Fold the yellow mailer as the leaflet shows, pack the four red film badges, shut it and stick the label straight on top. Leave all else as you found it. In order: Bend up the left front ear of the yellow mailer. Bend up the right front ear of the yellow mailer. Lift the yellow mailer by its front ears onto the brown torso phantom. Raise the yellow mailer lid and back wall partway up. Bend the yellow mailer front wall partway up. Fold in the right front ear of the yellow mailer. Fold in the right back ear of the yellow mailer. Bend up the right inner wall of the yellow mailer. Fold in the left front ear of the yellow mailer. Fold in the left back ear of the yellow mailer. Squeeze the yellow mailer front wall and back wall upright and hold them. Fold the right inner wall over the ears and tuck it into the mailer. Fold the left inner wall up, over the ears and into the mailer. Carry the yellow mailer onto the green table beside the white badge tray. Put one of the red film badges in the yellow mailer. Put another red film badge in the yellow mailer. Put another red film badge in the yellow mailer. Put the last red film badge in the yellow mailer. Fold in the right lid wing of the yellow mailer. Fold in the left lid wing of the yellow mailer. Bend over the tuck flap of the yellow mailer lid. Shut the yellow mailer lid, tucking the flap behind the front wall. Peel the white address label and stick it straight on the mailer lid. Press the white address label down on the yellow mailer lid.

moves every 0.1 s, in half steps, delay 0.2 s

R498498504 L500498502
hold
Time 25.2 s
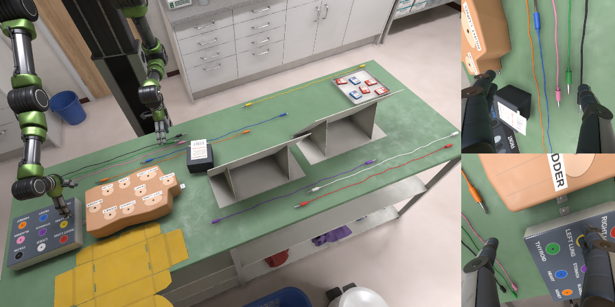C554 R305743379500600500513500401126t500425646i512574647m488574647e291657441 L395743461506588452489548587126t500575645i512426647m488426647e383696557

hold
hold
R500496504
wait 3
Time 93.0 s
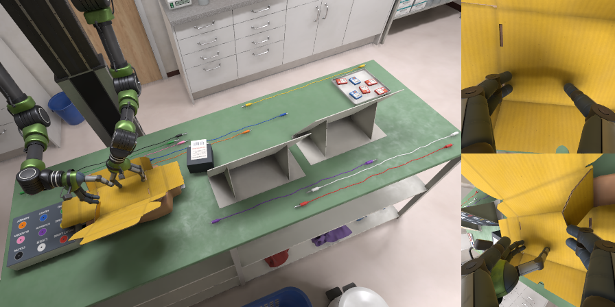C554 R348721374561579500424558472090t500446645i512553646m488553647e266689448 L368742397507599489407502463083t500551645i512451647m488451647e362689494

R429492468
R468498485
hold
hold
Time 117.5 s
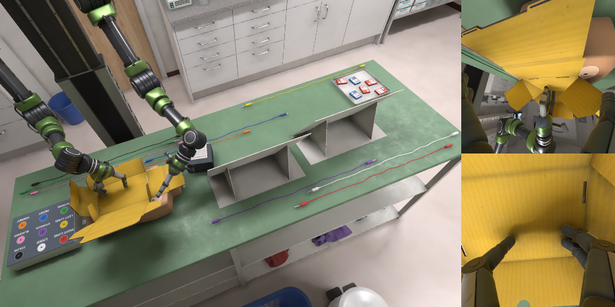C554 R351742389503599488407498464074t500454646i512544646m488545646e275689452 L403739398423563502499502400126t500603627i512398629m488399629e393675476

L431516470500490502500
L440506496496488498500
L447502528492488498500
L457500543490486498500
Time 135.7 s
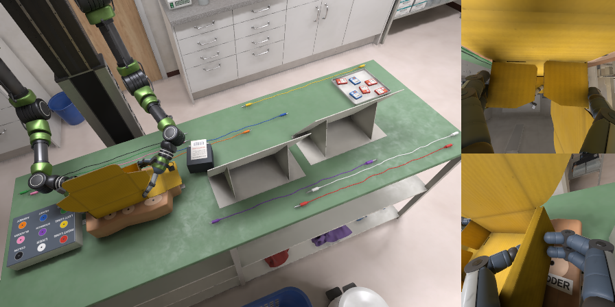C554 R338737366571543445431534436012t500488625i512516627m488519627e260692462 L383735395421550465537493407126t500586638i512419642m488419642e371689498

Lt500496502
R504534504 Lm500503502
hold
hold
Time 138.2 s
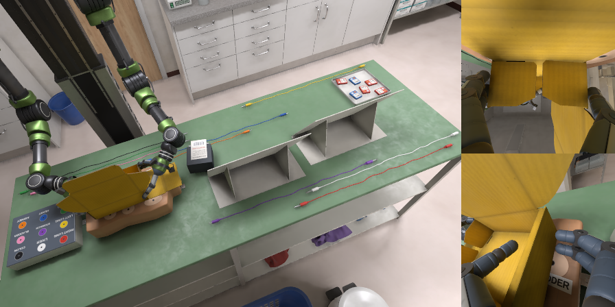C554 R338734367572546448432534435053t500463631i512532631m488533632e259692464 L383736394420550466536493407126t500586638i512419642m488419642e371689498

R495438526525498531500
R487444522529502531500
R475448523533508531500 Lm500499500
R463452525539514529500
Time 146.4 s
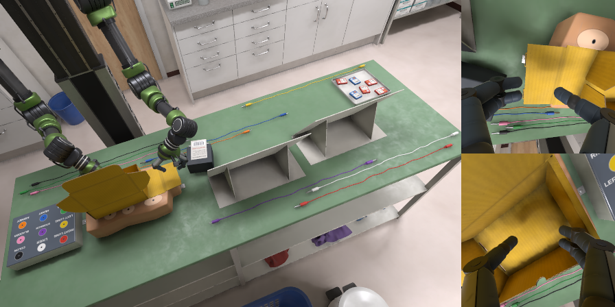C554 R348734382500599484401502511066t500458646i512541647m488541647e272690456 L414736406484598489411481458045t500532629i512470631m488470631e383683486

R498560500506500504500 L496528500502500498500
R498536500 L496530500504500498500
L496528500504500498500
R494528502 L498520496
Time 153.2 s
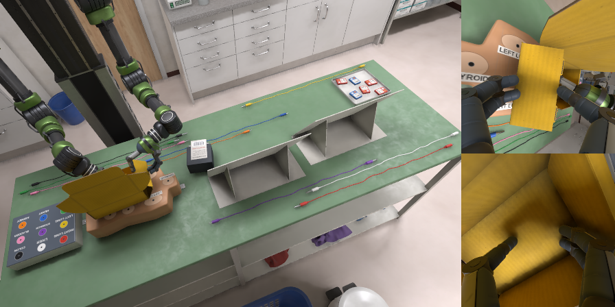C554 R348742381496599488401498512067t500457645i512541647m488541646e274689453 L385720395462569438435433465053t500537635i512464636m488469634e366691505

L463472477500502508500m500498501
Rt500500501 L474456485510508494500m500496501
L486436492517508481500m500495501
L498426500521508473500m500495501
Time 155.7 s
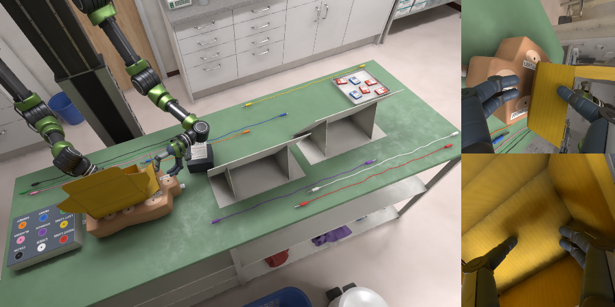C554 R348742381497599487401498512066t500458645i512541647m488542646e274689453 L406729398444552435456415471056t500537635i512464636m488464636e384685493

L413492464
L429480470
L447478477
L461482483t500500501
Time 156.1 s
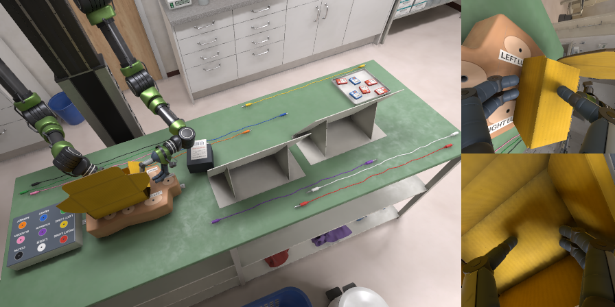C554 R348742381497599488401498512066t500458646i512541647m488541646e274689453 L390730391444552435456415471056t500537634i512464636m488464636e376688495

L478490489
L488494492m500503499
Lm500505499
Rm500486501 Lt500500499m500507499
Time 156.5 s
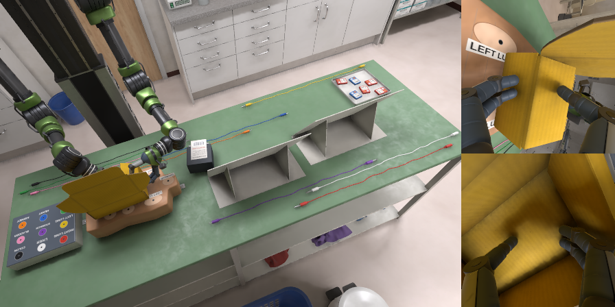C554 R348742381497599487401498512066t500458646i512541647m488542647e274689453 L384727389444552435455415471058t500537635i512464636m488459636e373688496

Rt500499500m500486500 Lm500509499
Lm500510499
Lm500511499
Rm500486500 L496502496496500498500t500492495i500508495m500507500
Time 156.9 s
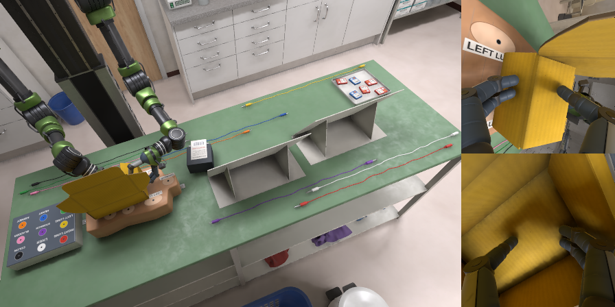C554 R348742381497599488401498512066t500458645i512541647m488542646e274689453 L384727389444552435455416471058t500537635i512464636m488459636e373688496

L496506496490500490500t500488495i500512495m500505500
Rm500485500 L494508496484498484500t500489496i500511496
L494510496479498479500t500492498i500508498
Rt500500501 L494512494479498475500t500494499i500506499
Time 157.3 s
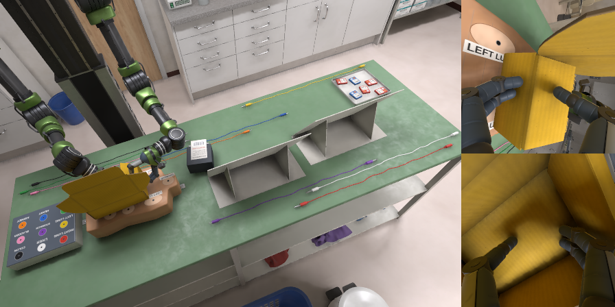C554 R348742381496599487401498512067t500457645i512541647m488541646e274689453 L384727389447552433451417474043t500527630i512474631m488460636e373689497

L494514494477498471500t500495500i500505500
Rt500501501 L494514492477498469500t500497498i500502499m500507499
L494514492475500467500
L494514492475500465500
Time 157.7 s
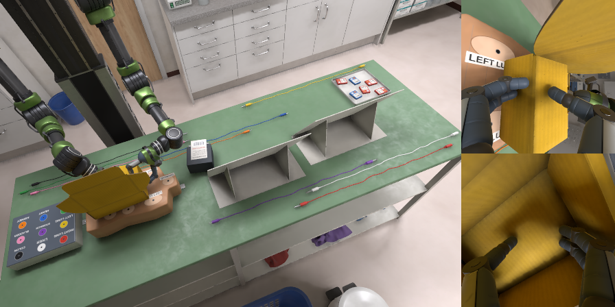C554 R348742381497599487401498512067t500457645i512541647m488541646e274689453 L383728388456551426439423483034t500522629i512480630m488462635e370690499

L494516492475500461500m500504500
L496520492475498457500t500499500m500502501
Rm500485501 L496524490475498453500
L498528490473496451500i500500501m500502500
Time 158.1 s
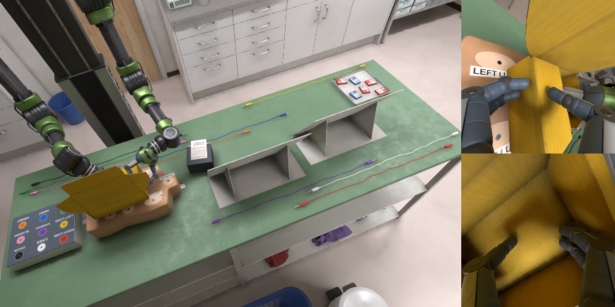C554 R348742381497599487401498512066t500458646i512541647m488541646e274689453 L383730387467548419423436493031t500521628i512479629m488466635e368690502

L500532488472496447500
L502530488477496455500
Rt500502500 L502522490485498470500
Rm500486500 Lt500497499i500503500m500502498
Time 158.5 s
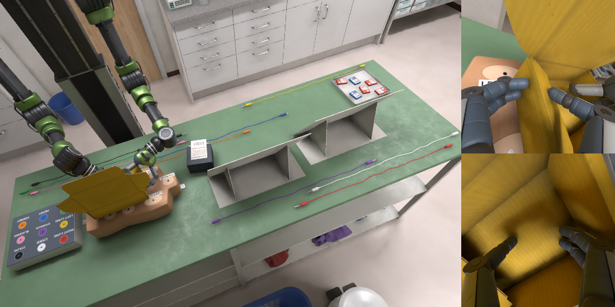C554 R348742381496599487401498512067t500457646i512541647m488541647e274689453 L383733386482543411409460499032t500522628i512478629m488468635e365691505

hold
Lt500496499i500504500m500502499
Lt500496499i500504500m500502499
Li500505499m500502498
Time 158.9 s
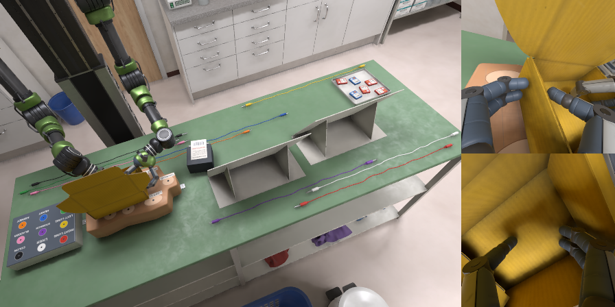C554 R348742381496599487401498512067t500457645i512541647m488541647e274689453 L384734386485541410406465500029t500521628i512479629m488470633e365691505

Lt500496498i500506499m500503498
Lt500494498i500508498m500504496
Rt500503501 Lt500493498i500509498m500504497
Li500509498
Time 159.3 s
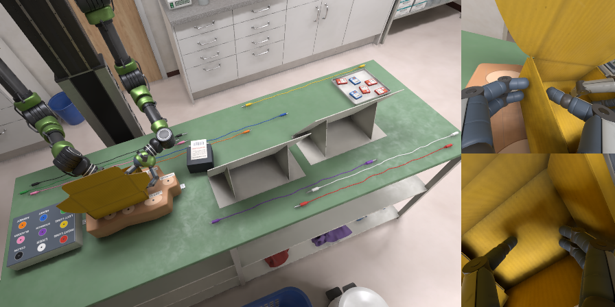C554 R348742381496599487401498512066t500457645i512541647m488541647e274689453 L384734385485541410406465500025t500519627i512479629m488473631e365691505

L498506498t500494498i500510498m500503499
Lt500494498i500511497m500503499
Rt500502500 L498506498502502500500i500512497
L500508496t500493497m500503500
Rm500485499 Lt500492496i500513495m500503499
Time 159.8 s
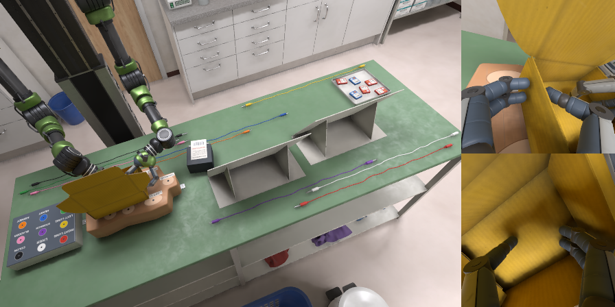C554 R348742381497599487401498512066t500458646i512541647m488542647e274689453 L384734386486541410406465499020t500516628i512480630m488477628e365691505

L500508496i500513495
L500508496t500491495i500513495m500503499
hold
Rm500485500 L500512496t500490495i500514495m500504499
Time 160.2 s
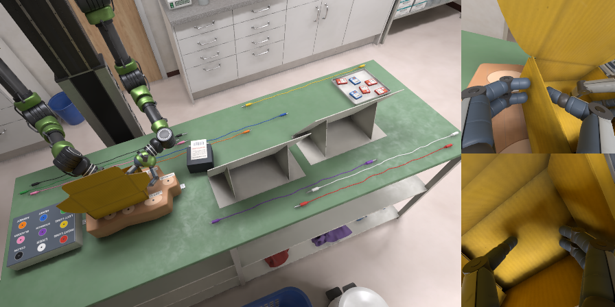C554 R348742381497599487401498512066t500458645i512541647m488541646e274689453 L384734386485541410406466500019t500516628i512481630m488478628e365691505

L500518496
L498524496
Rt500503501 L498532498t500489494i500514495m500504499
L498538496
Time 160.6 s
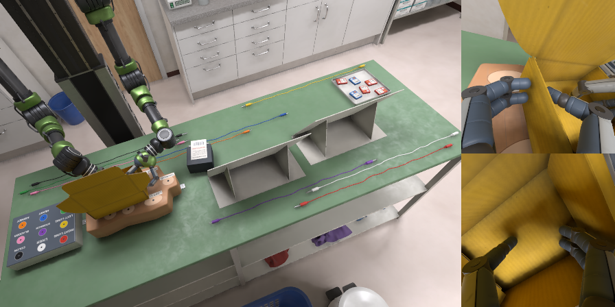C554 R348742381497599487401498512067t500457645i512541647m488541646e274689453 L384735386486541410406466500018t500516628i512482629m488479628e365691504

L498542496t500487492m500504499
L496542496
L496544498t500486491m500504499
Rt500504500
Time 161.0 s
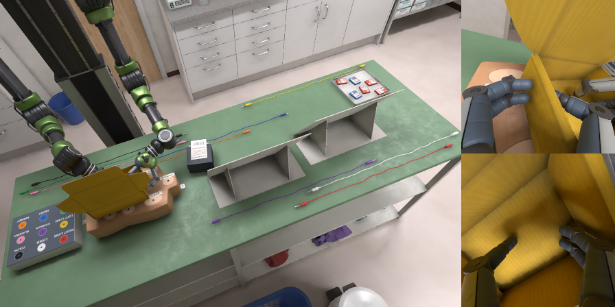C554 R348742381497599487401499512067t500457646i512541647m488541646e274689453 L385736385486541410406466499015t500515627i512484627m488481627e366691504

Rm500486501 L496542498
Rt500505500
hold
Rt500505500
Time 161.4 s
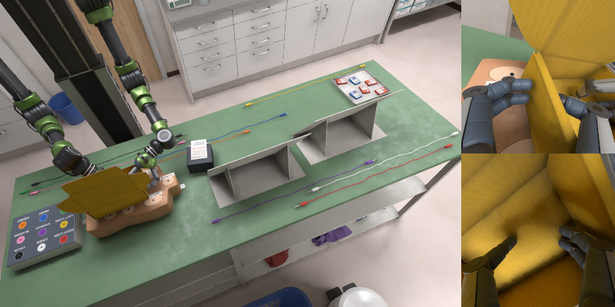C554 R347742381497599487401498512066t500457646i512541647m488540646e274689453 L385737386488544411406466496012t500511625i512484627m488481627e366691504

Rm500487501
Rt500505500
Rt500503500i500502500m500489501 Lt500492495i500510498
Lt500497499i500504500m500501500
Rm500490501 Lt500501500i500500501m500499500
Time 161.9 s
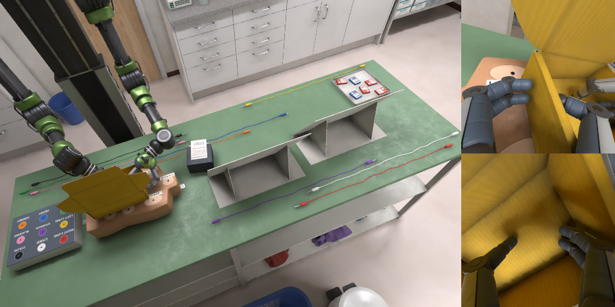C554 R348742381496599487401498512066t500458646i512542647m488540647e274689453 L385738386488544411406466496012t500511625i512484627m488481627e366691504

Lt500502500i500498500m500498500
Rm500491501 Lt500503500i500497500m500497500
Rt500502500 Lt500504500i500497500m500496500
Rm500492501 Lt500518502i500487504m500486509
Lt500522505i500487505m500489508
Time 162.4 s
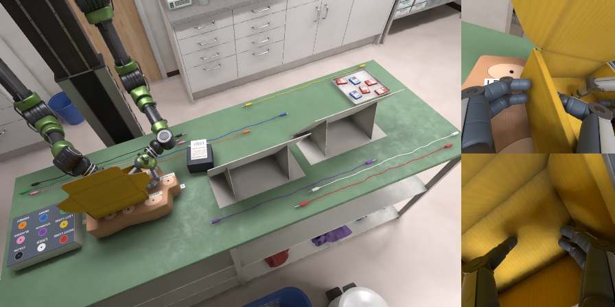C554 R348742381496599487401498512067t500458645i512543647m488540647e274689453 L384739386486545412407464497019t500515626i512481627m488478627e366691503

Rt500501500m500493501 Lt500522504m500492504
Rm500493501 Lt500516503m500499498
Rm500494501 L498524498
Lt500505501
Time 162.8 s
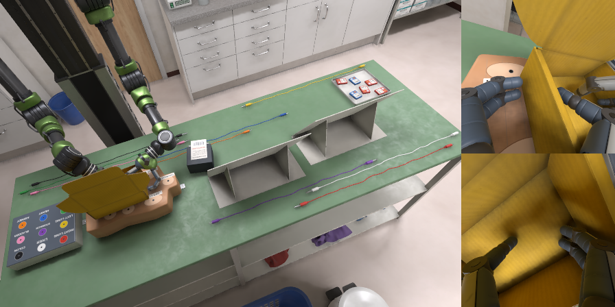C554 R348742381496599487401498512067t500458645i512543647m488541647e274689453 L384739385484545412407464498053t500538630i512468632m488467634e367691502

Rt500500501 L498522498t500503501
Rm500495501 L500516498t500501500
Rt500499501 L502508500t500499500
Rm500495501 L504496500t500497499
L504480502t500496499
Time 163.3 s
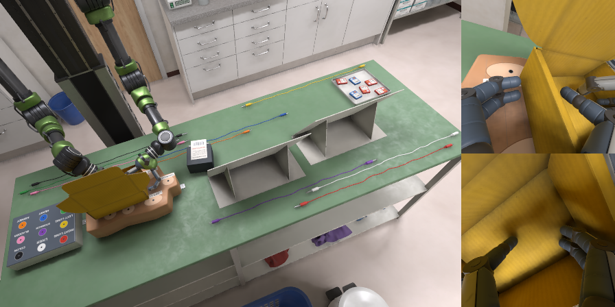C554 R348742381497599487401498511066t500458645i512543647m488541646e274689453 L384739385484545412407464498057t500541632i512468632m488467632e367691503

Rt500497501m500495502 L502464504496502496500t500496499
L498448508506502494500t500496500
R496524502m500495502 L490440510522504493500t500496500
R496516502498500498500t500495501 L484438514532504493500
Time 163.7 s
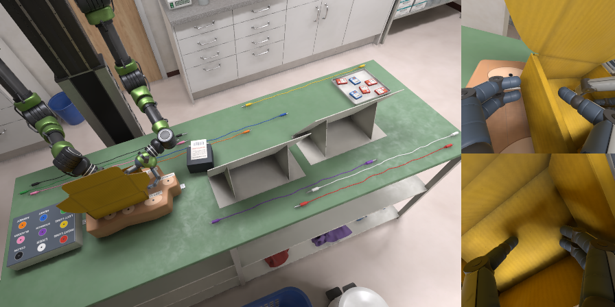C554 R348742381497599488401498511066t500459646i512543647m488542646e274689453 L384734386484545412406466499052t500537631i512468632m488467632e365691505

R494486504494500496500t500495500 L486440516540504495500
R494452506490498492500t500495500m500496501 L493444522542500497500
R494416508484494488500t500498500m500498501 L501448532546494501500
R490386514480488485500t500501500m500503499 L505450544546488505500
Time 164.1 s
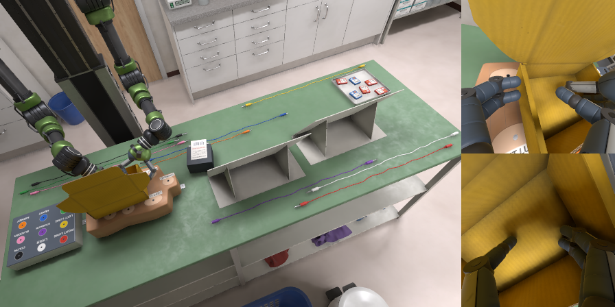C554 R348740381498599486401500511069t500455646i512543647m488538648e272690455 L382725389484562423405469494050t500534631i512468632m488467632e364692507

R485372522473480483500m500504499 L510454558550480511500
R481372523471476483500m500504499 L512458562550476513500
R484406516478480487500 L509472546538480509500
hold
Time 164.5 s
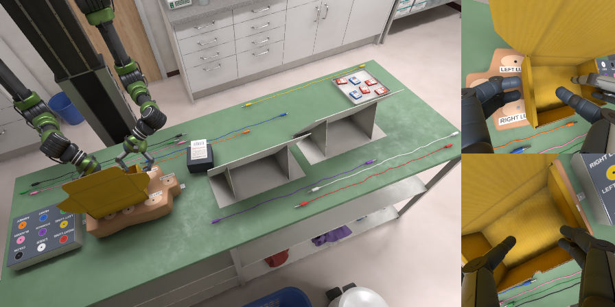C554 R346720384509596473400510501069t500455646i512543647m488541647e267691460 L384717397487580442408469477050t500534631i512468632m488467632e363692507

Rt500501500 L502498508508496502500
R498498500
hold
hold
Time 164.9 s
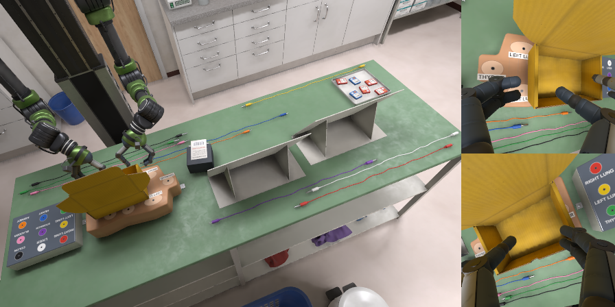C554 R345714384514594468401513496069t500456646i512543647m488542647e265692462 L385716400488585449410469470050t500534631i512468632m488467632e364692507

hold
hold
L496500504
R498500502 L496500504
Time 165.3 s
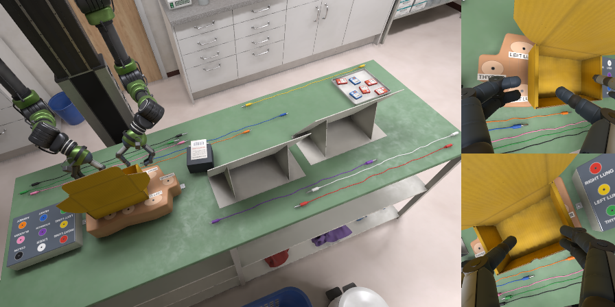C554 R345714384514594468401513496069t500456646i512543647m488542647e265692462 L385715400488585449410469470050t500534631i512468632m488467632e364692507

L496500504
R498500504
hold
hold
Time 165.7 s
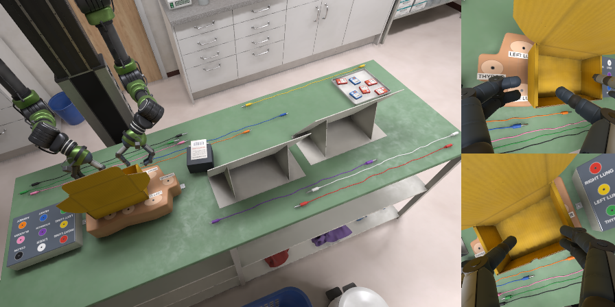C554 R345714384514594468401513496069t500456646i512543647m488542647e265692462 L385716401488585449410469470050t500534631i512468632m488467632e363692507

hold
R476502499496486504500t500505500i500494500m500494500 L490502504506498490500t500494499i500505499m500506499
R454502497490474508500t500511500i500488500m500488500 L482504507511494480500t500488499i500511499m500512499
R438504496486464510500t500511500i500488500m500488500 L476506507513492472500t500489499
R436506496484462510500t500512500i500488500m500488500 L474508507513492470500t500494499i500506499m500506499
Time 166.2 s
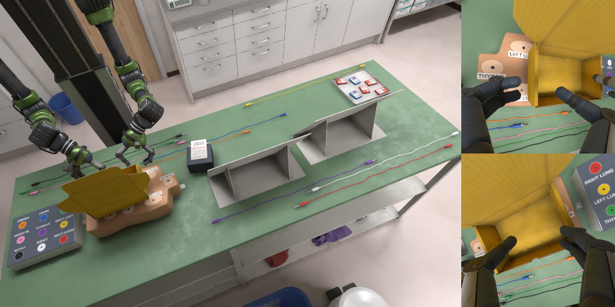C554 R344714384514594468401512492064t500458646i512540647m488540647e264692463 L384716401491586450409472469044t500531631i512470632m488470631e363692508

R442508494486466508500t500513500i500488500m500488500 L478512505511492472500t500497499i500502499
R450512491488470508500t500504499i500498499m500497499 L482516503511492476500t500493497i500505498m500504498
R462514491490476508500t500513496i500490497m500490497 L488522502509494480500t500498499i500502499m500501499
R470516493494480506500t500503500i500498500m500498500 L490524500508496484500t500495498i500504499m500504499
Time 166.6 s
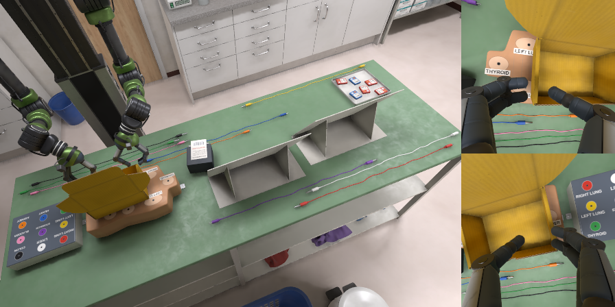C554 R333715383516592463404505471034t500474646i512525647m488525647e261692466 L381718402507590457408490463027t500522629i512478631m488478630e360692509

R482520497496488504500t500512496i500491498m500491498 L494528500t500502501i500500501m500500501
R488526496498494502500t500499501i500500501m500500501 L496532498
R496540496t500505499i500496500m500496500 L500544496
R502552492t500511496i500491497m500491497 L504556492
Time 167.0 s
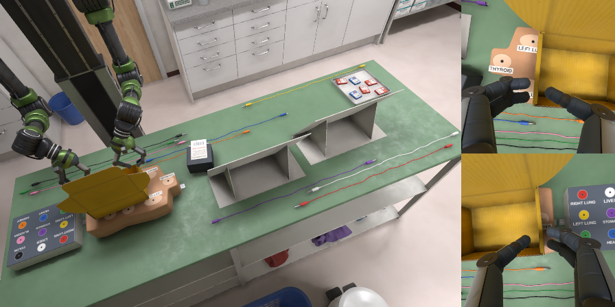C554 R329718382517591462408501461020t500482643i512520645m488519645e260692467 L379722402516591461408499461021t500519628i512481630m488481630e360692510

R506568486t500500501i500499500m500499500 L506568488
R508574484t500493503i500503502m500504502 L508572484
R506556488 L506554488
R502530494i500503501 L502530494
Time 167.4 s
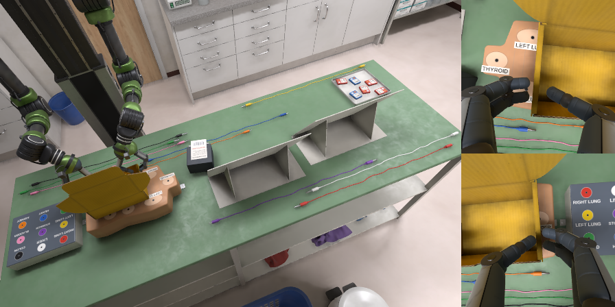C554 R329727380517591462408500461012t500487643i512515645m488515645e260692467 L380731400516591461408500461023t500521629i512480631m488480630e360692509

Rm500501500
hold
hold
R500500502
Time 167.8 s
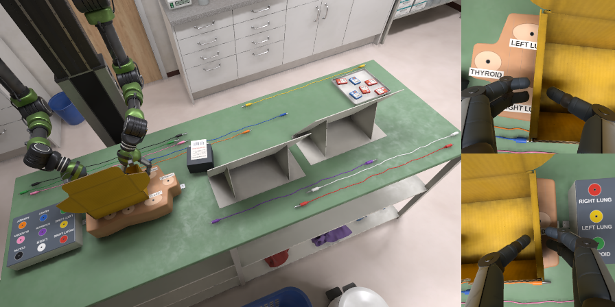C554 R330733378517591461408500461024t500479646i512520646m488520647e260692467 L381737398516591461408499461023t500521629i512480631m488480630e360692509

hold
hold
L502498500
L502498500
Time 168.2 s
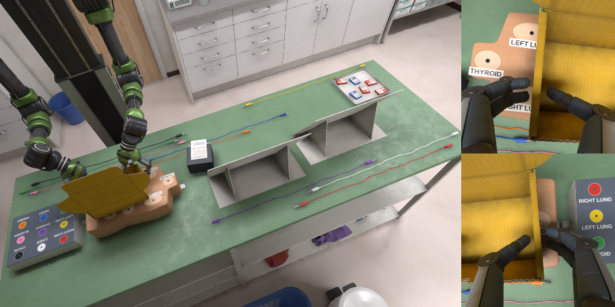C554 R330733378517591461408500461024t500479646i512520646m488520647e260692466 L381737399516591461408499461023t500521629i512480631m488480630e360692509

hold
hold
Rt500505500i500496500m500496500 Lt500496500i500504500m500504500
Rt500506500m500495500 Li500505500m500505500
Rt500506500i500496500m500495500 Lt500496500i500505500
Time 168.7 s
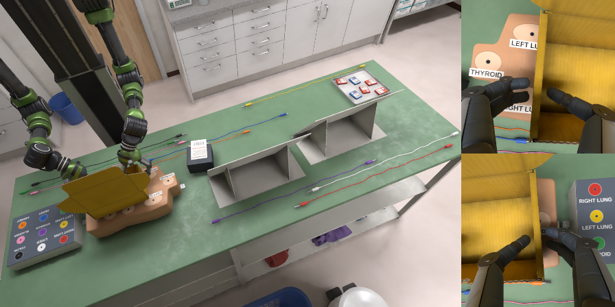C554 R330733378517591461408500461024t500479646i512520646m488520647e260692467 L381737398516591461408499461023t500521629i512480631m488480630e360692509

Rt500506500i500496500m500495500 Lt500496500i500505500m500505500
Rt500506500i500496500m500495500 Lt500496500i500505500m500505500
Rt500506500i500496500m500495500 Lt500496500i500505500m500505500
Rt500506500i500495500m500499500 Lt500496500i500502500m500502500
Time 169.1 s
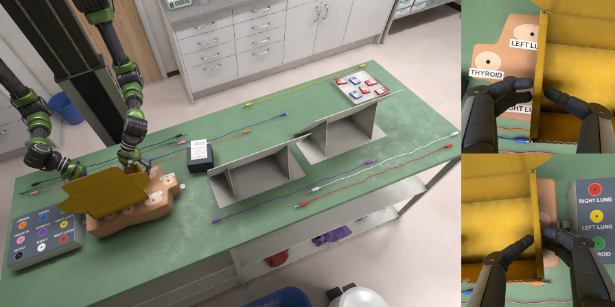C554 R330733378517591461408500461011t500486646i512515646m488514647e260692467 L381737398516591461408499461012t500516629i512486631m488486630e360692509

Rt500504498i500498499m500496498 Lt500496501i500499500m500499500
Rt500509495i500493497m500491496 Lt500499499i500502499m500502499
Rt500514492i500489495m500487494 Lt500496496i500506497m500506497
Rt500515492i500488495m500487495 Lt500492494i500509495m500509495
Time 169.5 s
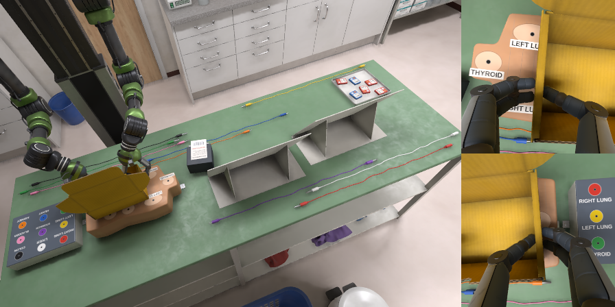C554 R330733378517591461408500461006t500490646i512513647m488513647e260692467 L381737398516591461408499461007t500512630i512487631m488487631e360692509

Rm500487495 Lt500492494i500509495
Lt500492495i500508496
Lm500507497
hold
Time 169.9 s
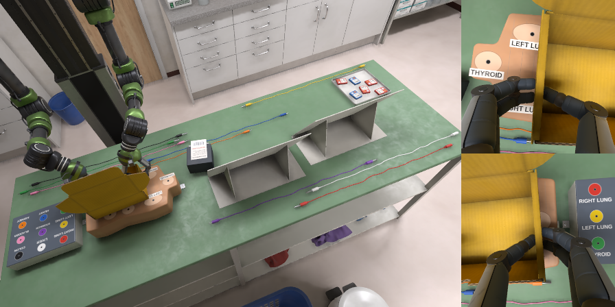C554 R330733378516591461408500461004t500491645i512512646m488512646e260692467 L381737398516591461408500461004t500511628i512490630m488490630e360692509

hold
hold
hold
R502498502
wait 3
R498474508500498500500 L496474508500498500500
R493452520 L489452522
R476446555500496500500 L472448561500496500500
R460458585500496500500 L457460593500496500500
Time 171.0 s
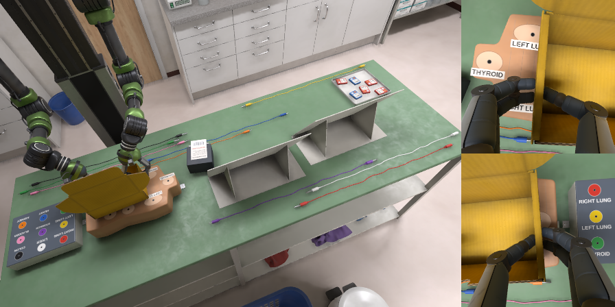C554 R330730379517591461408500460004t500491645i512512646m488512646e260692467 L381734399516591461408500460004t500511628i512490630m488490630e360692510

R464476579500496500500 L460476585
R477486551 L474486555
hold
L498500502
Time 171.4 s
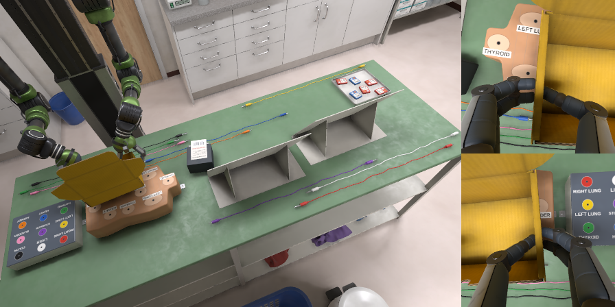C554 R324724391517591462409500458004t500491645i512512646m488512646e254692476 L375729412517591461409500459004t500511628i512490630m488490630e356692522

hold
hold
B497502499
B487509496
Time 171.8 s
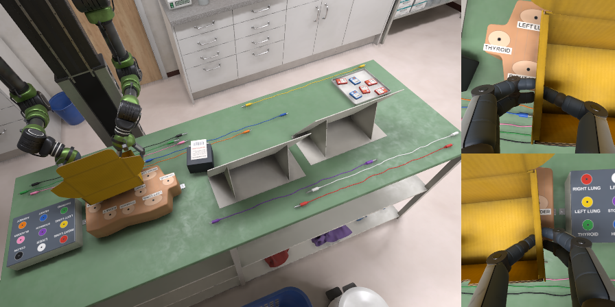C554 R325725390517591462409500458004t500491645i512512646m488512646e254692476 L375729411517591462409500459004t500511628i512490630m488490630e356692522

R498498508 B473518492
B462526489
B455530487
B454531487
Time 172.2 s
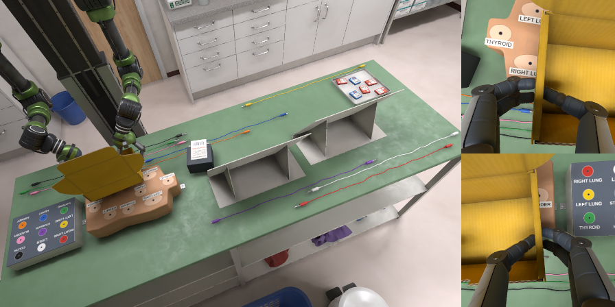C554 R323725400517591462408500460004t500491645i512512646m488512646e255692489 L374729421516591462408500460004t500511628i512490630m488490630e358692533

Rt500513494i500487495m500486495 B459528488
B469521490
B482512494
hold
